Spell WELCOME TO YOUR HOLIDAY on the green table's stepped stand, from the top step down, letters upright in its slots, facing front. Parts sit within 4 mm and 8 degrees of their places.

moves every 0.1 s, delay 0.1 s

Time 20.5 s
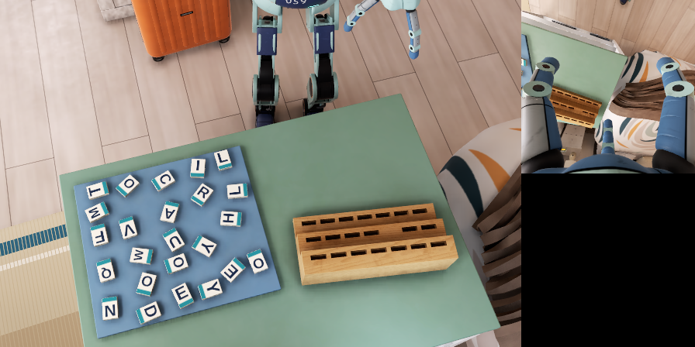C566 R565743441500600500600500504142t500418647i571541647m429541647e535663521

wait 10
R500496500
R500488499e500489500
R500479499499500500500e500478500
R500475497e500472500
R500479498e501474499
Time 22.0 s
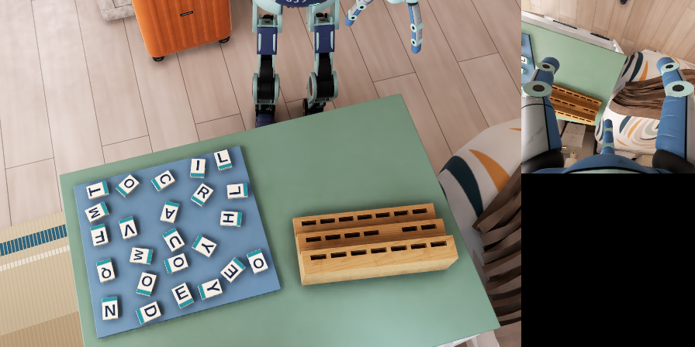C566 R565736441500600499600500504142t500418647i571541647m429541647e535655521

R500483500e501476498
R500492502501500500500e501481498
R500500502
hold
hold
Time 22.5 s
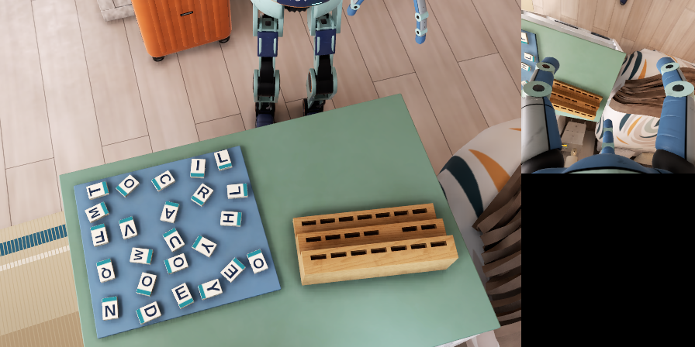C566 R565731440500600501600500504142t500418647i571541647m429541647e535647520

hold
hold
B501499501
B505495503
B510490506
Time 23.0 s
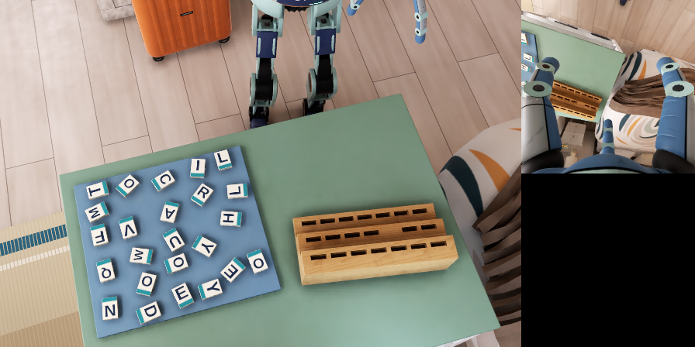C566 R565731441500600500600500504142t500418647i571541647m429541647e535648520

B516485510
B522479514
B527475517
B530472519
B532469521
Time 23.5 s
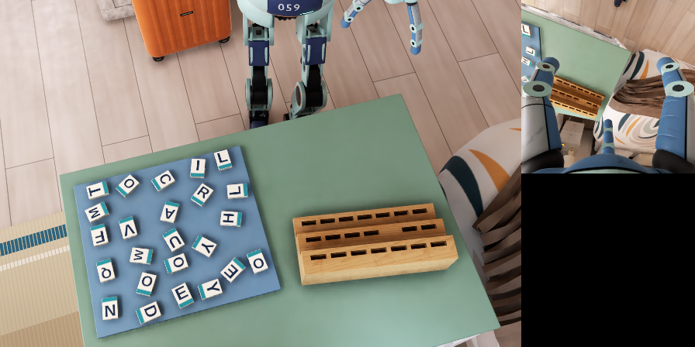C566 R560730431500600500600500509142t500418647i571541647m429541647e525648507

B534467522
B536465523
B537465523
B536466523
B535467522
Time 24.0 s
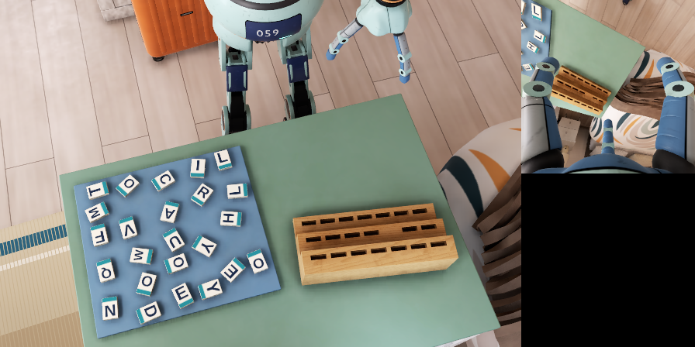C566 R552730414500600500598500517142t500418647i571541647m429541647e510648486

B531470520
B528474518
B524477516
B519481512
B514486509
